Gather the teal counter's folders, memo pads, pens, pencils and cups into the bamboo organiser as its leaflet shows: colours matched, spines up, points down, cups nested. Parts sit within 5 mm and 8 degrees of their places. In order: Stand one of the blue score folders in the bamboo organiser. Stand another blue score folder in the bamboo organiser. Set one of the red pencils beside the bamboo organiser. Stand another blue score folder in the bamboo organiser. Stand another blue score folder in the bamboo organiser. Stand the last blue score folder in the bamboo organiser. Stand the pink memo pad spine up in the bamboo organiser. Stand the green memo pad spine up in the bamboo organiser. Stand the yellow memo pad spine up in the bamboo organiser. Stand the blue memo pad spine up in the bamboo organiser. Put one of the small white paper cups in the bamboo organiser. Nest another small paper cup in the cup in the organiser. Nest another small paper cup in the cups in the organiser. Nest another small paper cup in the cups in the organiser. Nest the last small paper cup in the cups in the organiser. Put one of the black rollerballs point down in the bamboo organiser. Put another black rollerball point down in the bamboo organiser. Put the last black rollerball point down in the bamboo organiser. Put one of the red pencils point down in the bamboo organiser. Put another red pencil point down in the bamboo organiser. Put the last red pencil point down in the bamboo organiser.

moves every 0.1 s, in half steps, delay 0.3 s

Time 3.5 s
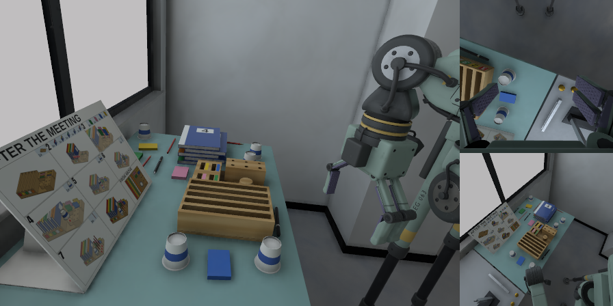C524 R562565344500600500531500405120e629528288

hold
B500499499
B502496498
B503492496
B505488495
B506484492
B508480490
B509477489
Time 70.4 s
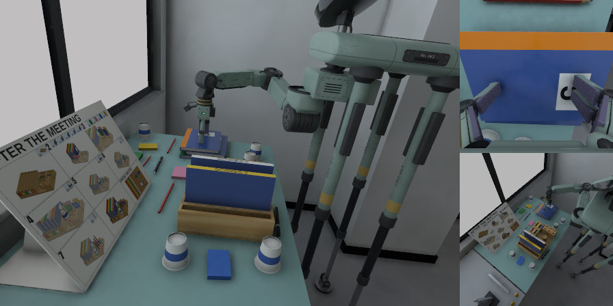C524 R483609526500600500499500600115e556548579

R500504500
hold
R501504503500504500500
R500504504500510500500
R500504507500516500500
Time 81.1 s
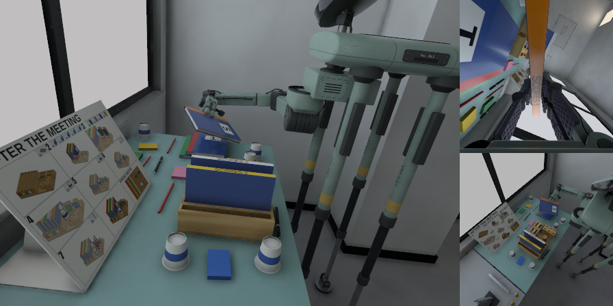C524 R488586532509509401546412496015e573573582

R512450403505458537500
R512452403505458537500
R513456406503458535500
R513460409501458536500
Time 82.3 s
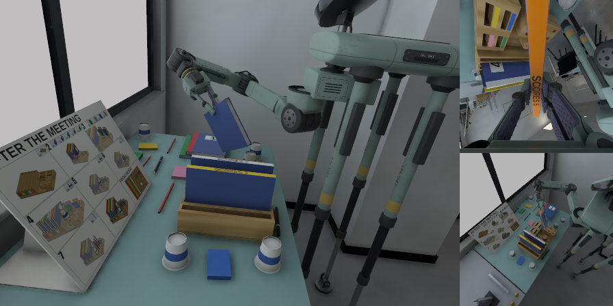C524 R497562472563554443577468555015e525555566

R524494418496456536500
R525498421496456536500
R526500422496456536500
R526504422499456535500
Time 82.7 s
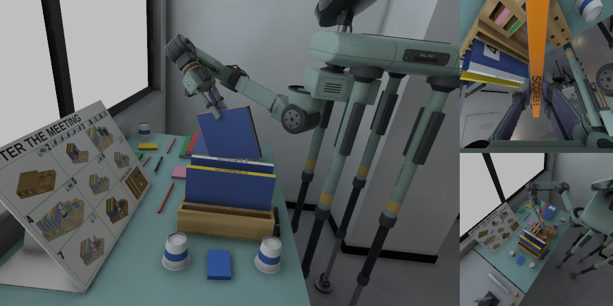C524 R501559454561570462562489578015e510548552

R526512422501456532500
R524518425504456524500
R522520433505460518500
R516520449506468513500
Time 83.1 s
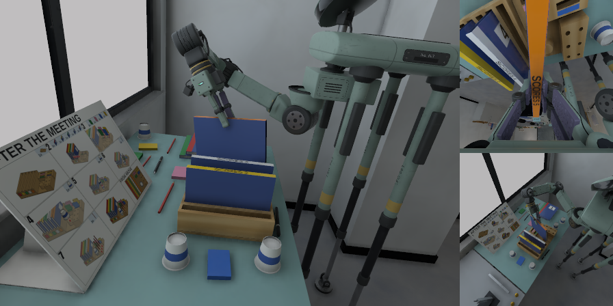C524 R507560437550584480533502594015e500540534

R509514468505480508500
R506508483
R502502494500498500500
hold
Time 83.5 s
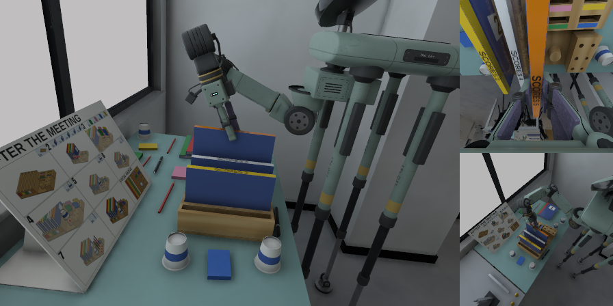C524 R511565425543590497507500600015e494535514

hold
R500502500
R500506500501500498500
R498508499
R498510499
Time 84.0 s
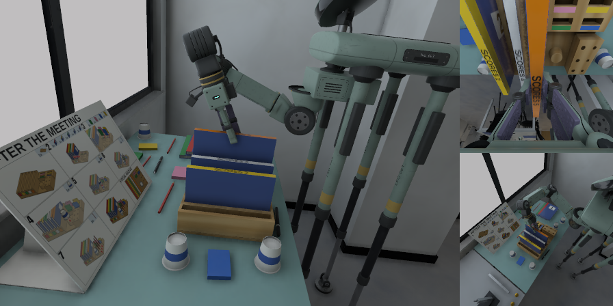C524 R511565423542591498504500600015e493535511

R498510499
R500510500
R500510500
R500512500
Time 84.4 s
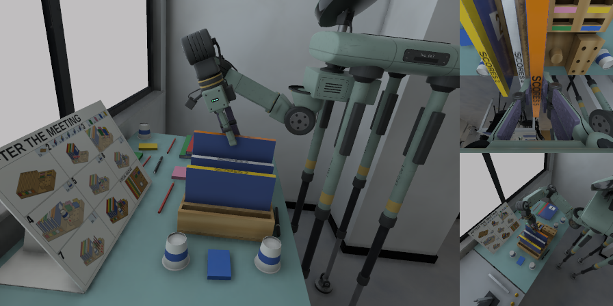C524 R511567423543590499504499600015e493536511

R499512502
R499510502e496514500
R500510500501500498500e495514497
R500510500
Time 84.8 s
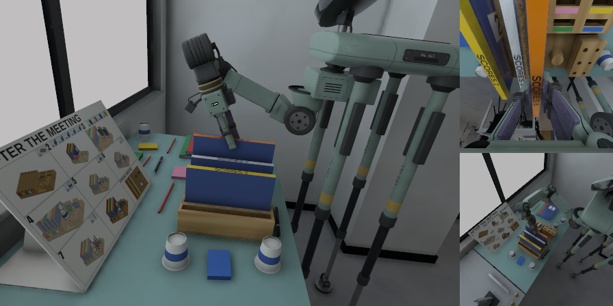C524 R511570423543590499504499600015e493537511

R500510500
R500510500
R500510500
R500510500
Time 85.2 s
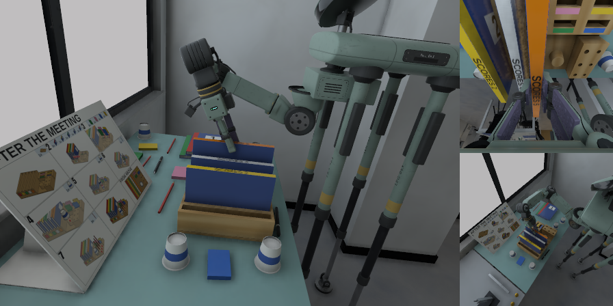C524 R511572423543590499504499600015e492539511

R500510500
R500512500
R500510500
R500510500
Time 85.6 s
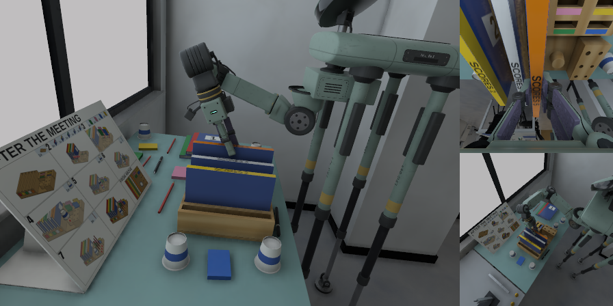C524 R511575423543590499504499600015e492541511

R500510500
R499512502
R499510502
R500510500
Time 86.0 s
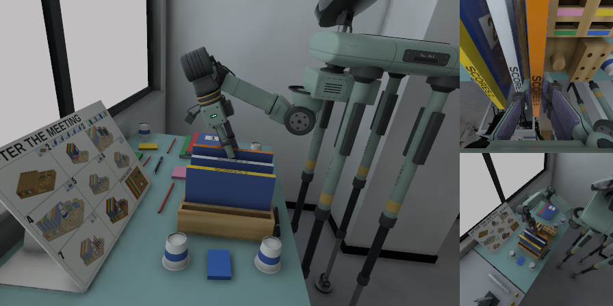C524 R511577423543590499504499600015e491542512

R500510500
R500510500
R500510500500500500510
R500506500500500500504
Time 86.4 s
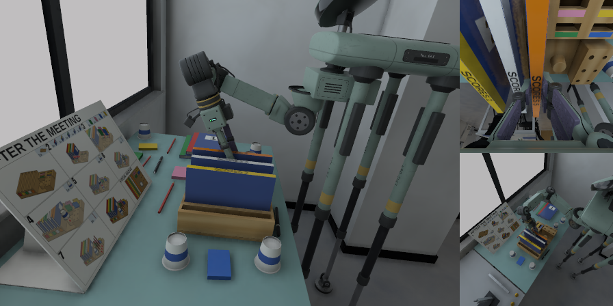C524 R511580423543590499504499600015e491543512

hold
hold
hold
hold
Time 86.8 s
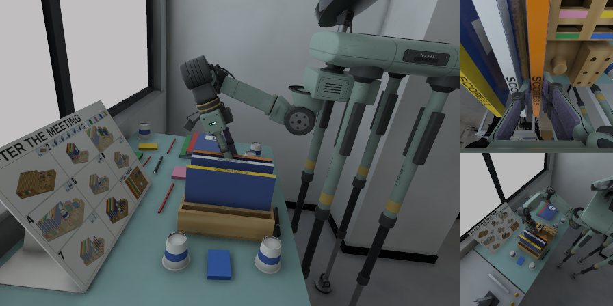C524 R511582423543590499504499600019e491544512

hold
R493484500
R484468502499500502500
R479462515493506507500
R475468536489514514500
R470482566490520520500
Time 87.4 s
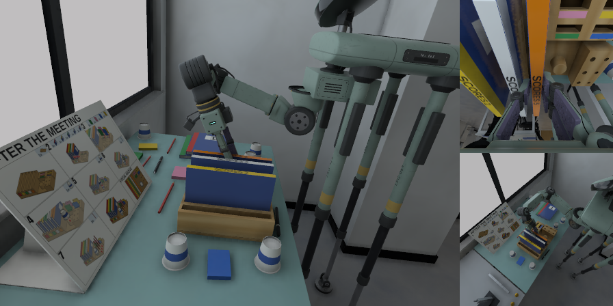C524 R510580423543590499504499600020e491543512

R467496588491524525500
R467512600497522527500e555504614
R470526599503516525540
R472540596509512523540
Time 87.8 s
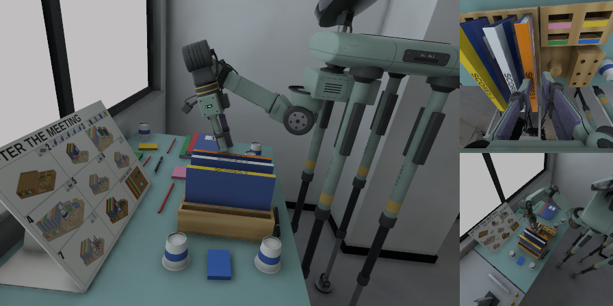C524 R505574431534593490513506599020e495540524

R473548594512510522540
R474552593513508520540
R474554593513504518540
R476552594512502515540e553528558
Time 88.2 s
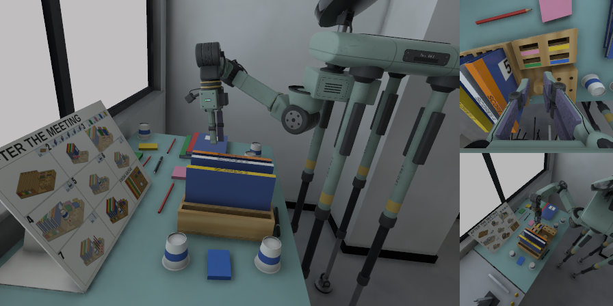C524 R498579451515598487524509597028e507541545

R479546596510498514540e558536558
R482540598510494511540
R486536603506492509540
R489530602506490506535
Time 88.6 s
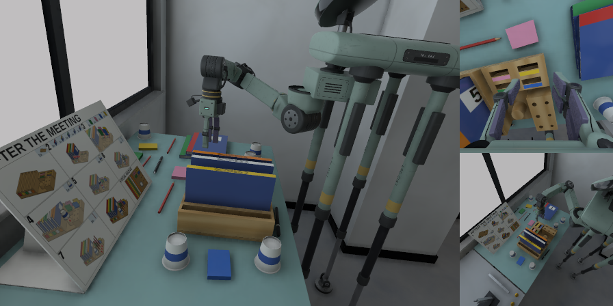C524 R493590471501600494527505596062e519546559

R492526604504488505500
R499522606503486502500e597506541
R503518606501484498500e599500535
R506512599502484494500
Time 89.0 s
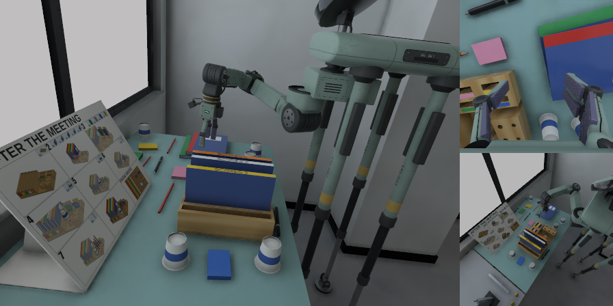C524 R490598493495600499522502598098e535554572

R505508584503484492500
R507506564503488492500e541490507
R506502542502492494500e531466501
R503500521502496497500e516470498
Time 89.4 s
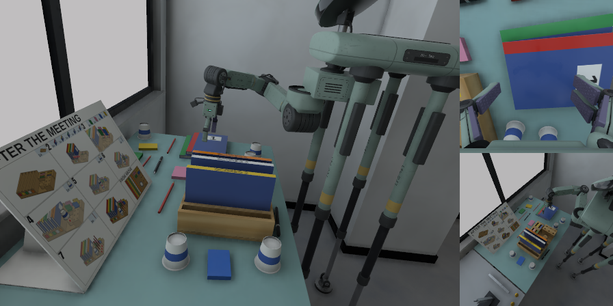C524 R490602515496600499510502599115e554557579

hold
hold
hold
R498512499
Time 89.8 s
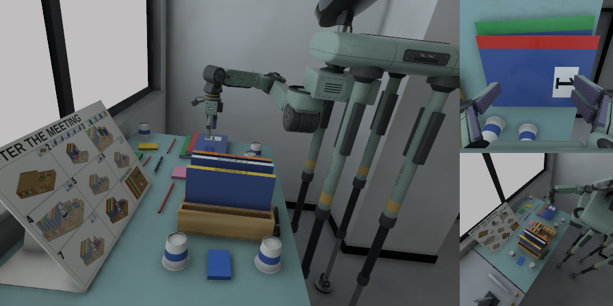C524 R491603525500600500503500600115e561553580

R498526499
R500536500
R500540500
R500532500
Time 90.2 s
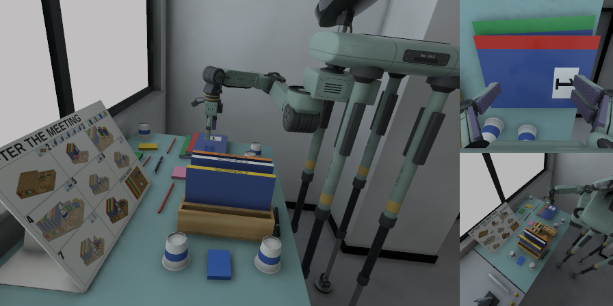C524 R491605525500600500503500600115e561553580

R500524500
R500516500
R500514500
R500508500
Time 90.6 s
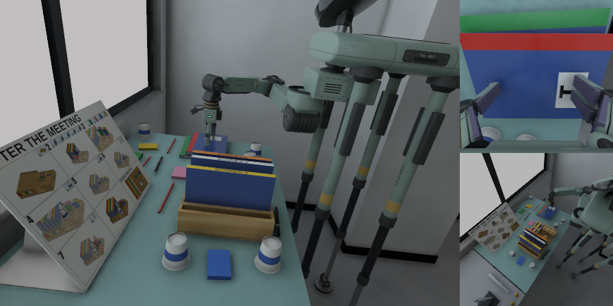C524 R491612525500600500504500600115e561557581

hold
hold
R500502500
hold
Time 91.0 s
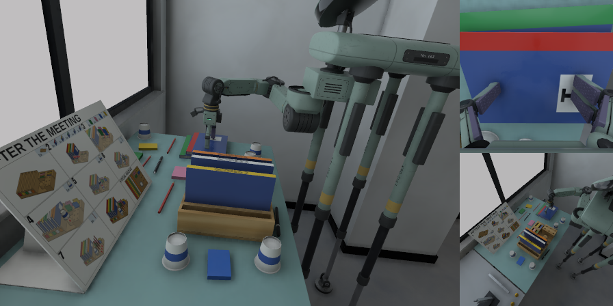C524 R491614525500600500504500600115e561558581

R500504500500502500500
R501504503500508500500
R501504506500514500500
R499504509500520500500
R499506509500524500500
R501504510500526500500
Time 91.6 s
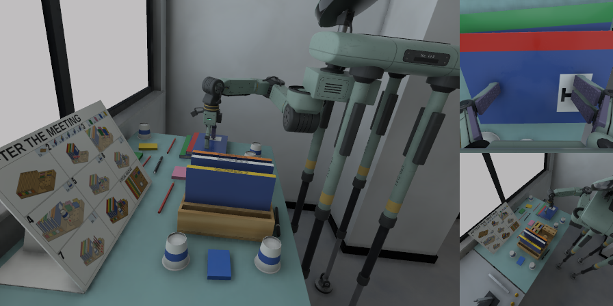C524 R491614525500600500507500600116e561558581

R501504510500526500500
R500506512500528500500
R500506512500528500500
R501506513500528500500
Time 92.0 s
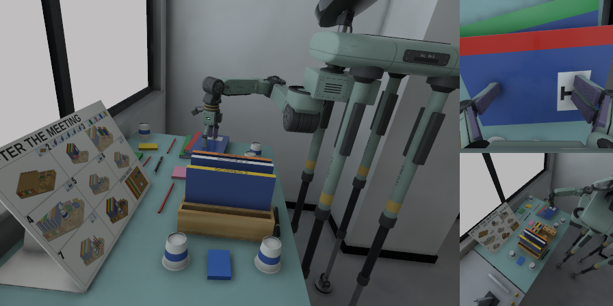C524 R491614527500600500523500597116e563558581

R501504513500528500500
R502504511500530500500
R501506510500528500500
R500506512500528500500
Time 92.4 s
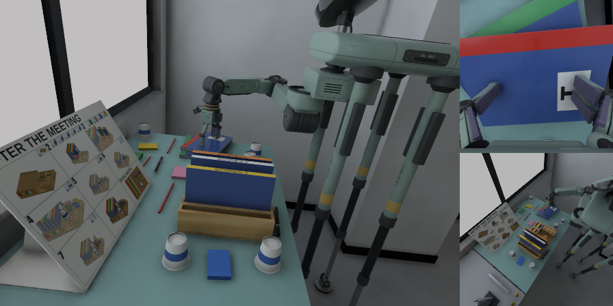C524 R491614529500600500541500591116e564557581

R500506512500528500500
R501504513500528500500
R502506511500528500500
R501506510500530500500
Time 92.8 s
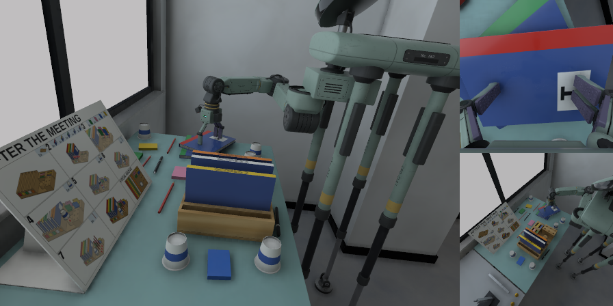C524 R491614531500600500558500581116e566556581

R501504510500528500500
R500506512500528500500
R500506512500528500500
R500504512500528500500
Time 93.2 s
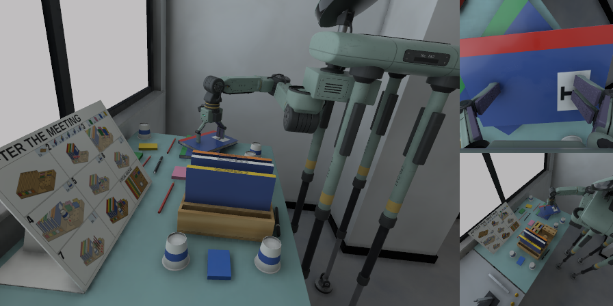C524 R491614533500600500573500568116e567555581

R501504513500528500500
R501506513500528500500
R501506510500528500500
R501506510500528500500
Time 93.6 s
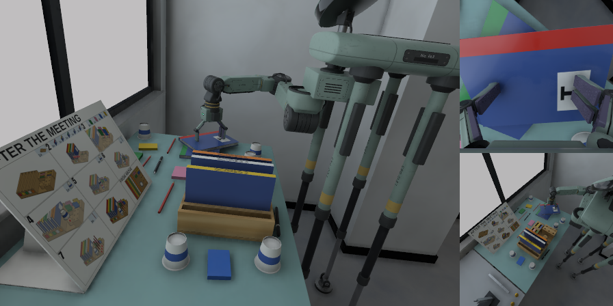C524 R491614535500600500585500553116e569554581

R500504512500528500500
R500506512500526500500
R500506512500526500500
R502506511500528500500
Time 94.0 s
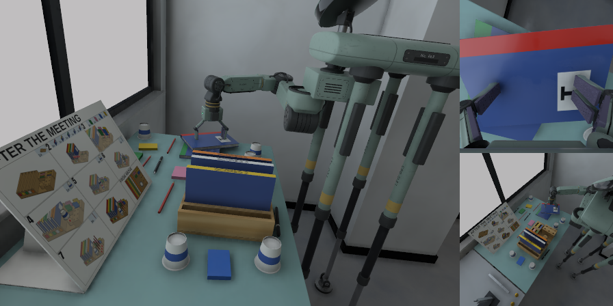C524 R491614538500600500594500535116e570552581

R501506510500528500500
R501504510500528500500
R500506512500528500500
R500506512500526500500
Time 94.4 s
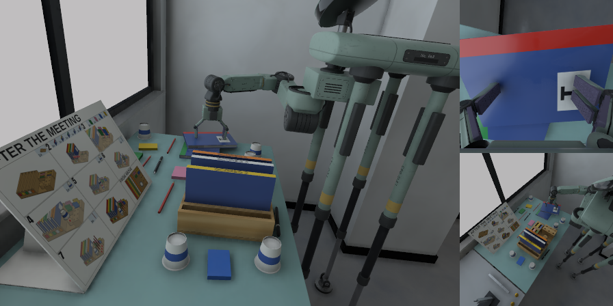C524 R491614540500600500599500516116e571551581

R501506510500526500500
R502504508500524500500
R502504508500522500500
R501506506500516500500
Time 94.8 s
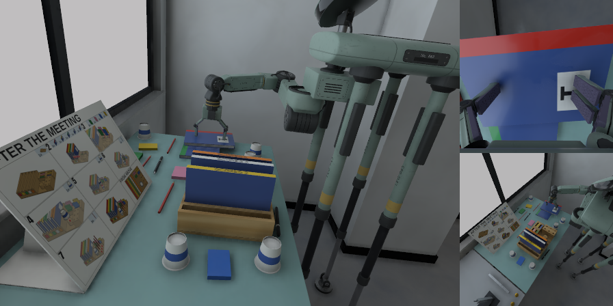C524 R491614542500600500600500497116e573550581

R501506506500510500500
R501506503
hold
hold
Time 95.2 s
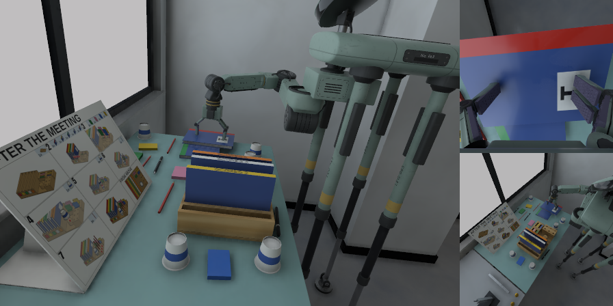C524 R491614543500600500599500483116e573549581

R500488500500500500504
R502472501498500499500
R504468505483494496500
R512474508468488491460
R516480512454488487460
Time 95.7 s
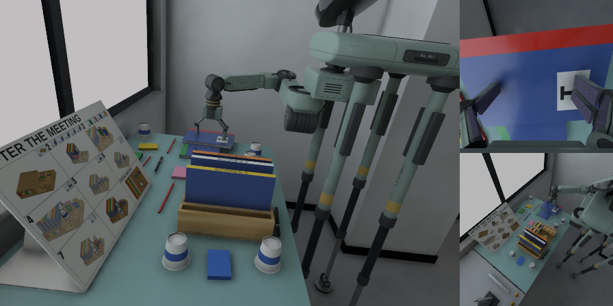C524 R491614543500600500598500483117e574549581

R519480515448496485460
R521482518448506485460
R523482520448514485460
R522480521449524484460
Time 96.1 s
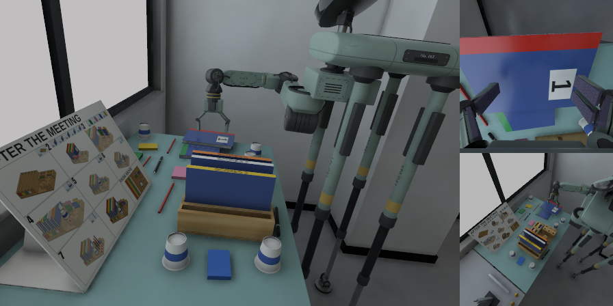C524 R494607545506598480599491490114e577553582

R518480524454530482460
R514482523460536481460e524540499
R509484523461538482465e530536498
R508486524464540482500e531532496
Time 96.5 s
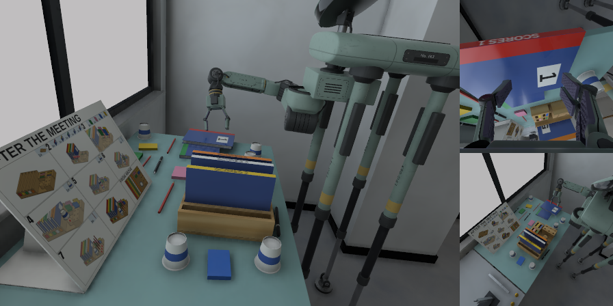C524 R498603549512582444596477487080e581563582

R506488528464542479500e532530494
R503490528465540477500
R502498530464538475500
R500500533466536471500
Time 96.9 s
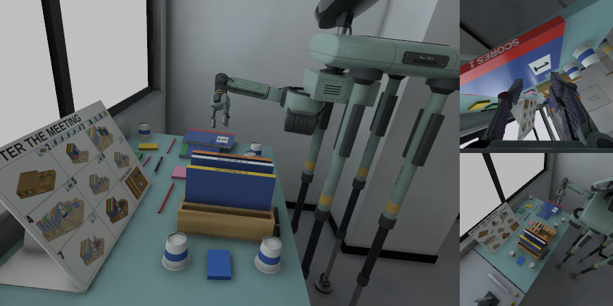C524 R500600554503562421586458470043e587570582

R501506536466534468500
R500512538466532468500
R498520537466530468500
R498530537464530467500
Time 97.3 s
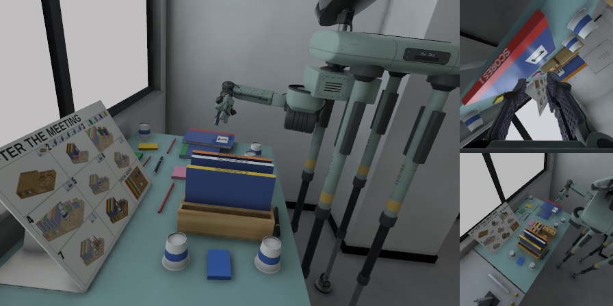C524 R501598561488540409566435462036e592575581

R499540535462528466500
R499546528462526466500
R497550519465526466500
R497548508468526468500
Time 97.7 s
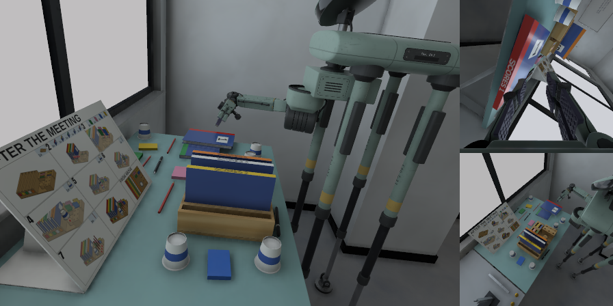C524 R501602569474521406540413470036e594580580

R498542499472522470500e528518490
R499530494481516478500e522502495
R499520494486512484500e518490497
Re510490499
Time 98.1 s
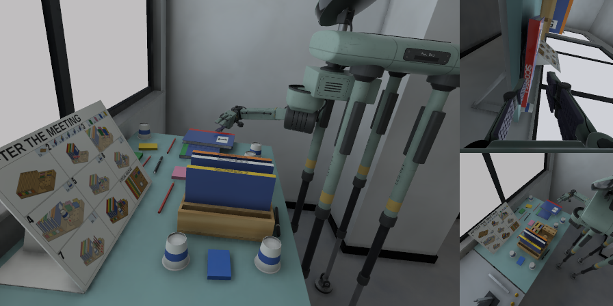C524 R500613573459505409512401489036e597587578

hold
R500500500500500500500
hold
R499500497
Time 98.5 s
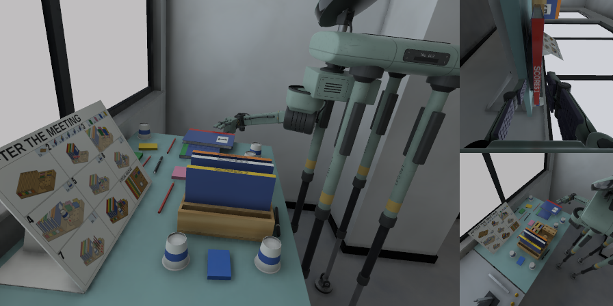C524 R500617572451500413500400500036e600587577

R493500486
R485500471e501486503
R480498461e498474506
R476498456e497480505
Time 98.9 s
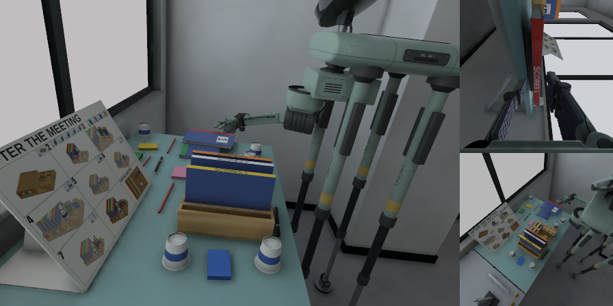C524 R500617572451500413500400500036e600587577

R479500465
R486500474
R494500487
R498500496
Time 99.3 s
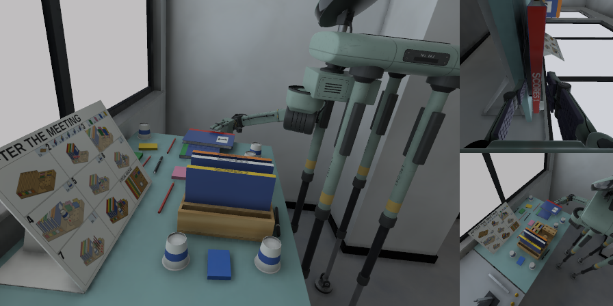C524 R495617563451500413500400500036e600584578

hold
R500500500500500500472
hold
R500500500
hold
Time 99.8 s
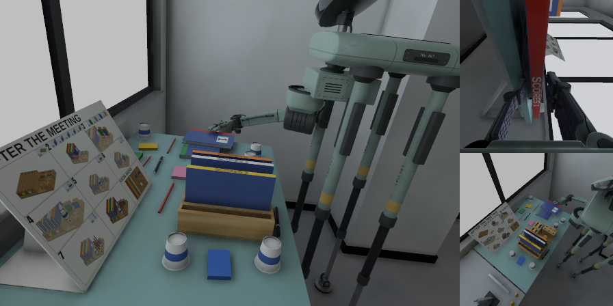C524 R494617561451500413500400500036e600584578

hold
hold
hold
hold
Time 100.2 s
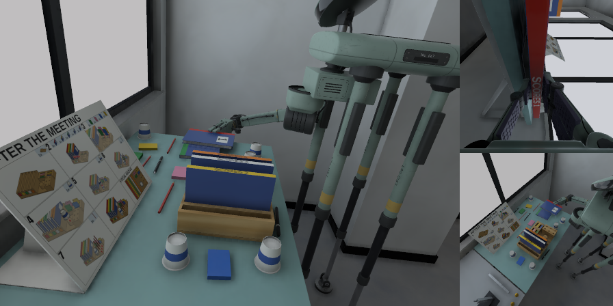C524 R494617561451500413500400500016e600584578

hold
hold
R500484500501498503500
R499464497502494508500
R498444484503484521500
